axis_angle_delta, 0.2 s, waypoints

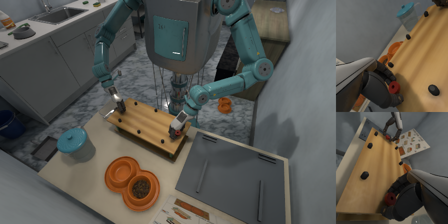R 440 -133 144, -1 -1 -100, 44 90 -1, 35, tips 15 22 124, 21 71 125, 4 71 125. L 422 227 148, -3 -1 -100, -96 29 2, 34, tips 15 -22 124, 21 -72 125, 4 -71 125. Base. Camera 789 424 787, -54 -37 -76, -53 85 -3

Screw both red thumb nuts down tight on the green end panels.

right position: 0.1 0.1 0.1; rotation: 0.02 0.01 1.00 23.8; gripper: 3.5; thumb: 0.0 0.0 0.0; index: 0.0 0.1 0.0; middle: 0.0 0.0 0.0
left position: 0.2 0.1 -0.1; rotation: 0.03 0.00 1.00 24.3; gripper: 3.5; thumb: 0.0 0.0 0.0; index: 0.0 0.0 0.0; middle: 0.0 0.0 0.0
